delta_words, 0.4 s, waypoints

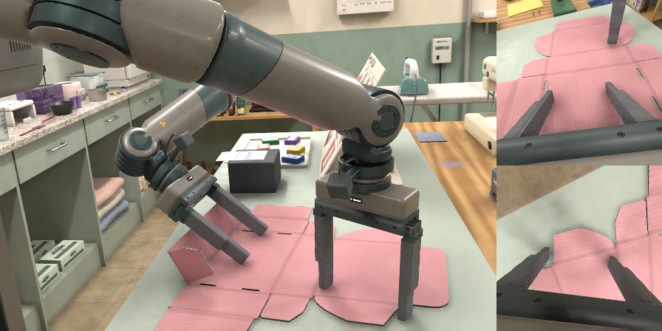R 135 391 637, -1 100 5, -75 -4 66, 113. L -23 386 822, 75 61 -25, -31 0 -95, 100. Base. Camera 406, -2 29 96, 100 7 0

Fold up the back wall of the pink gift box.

R left 8 away 1 tipaway 0 close 4 L down 13 away 2 tipaway 1 tipleft 2 B500500500
